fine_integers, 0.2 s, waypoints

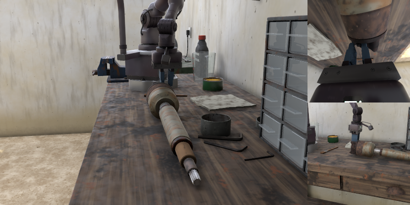R 222 -354 980, -6 6 -100, -85 -53 2, 17. Camera 626 -1290 1169, -42 87 -25, 90 43 -2
22244,-35438,97998,-27278,15095,1276,1695

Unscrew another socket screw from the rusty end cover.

22330,-35249,97771,-28730,15718,2985,0
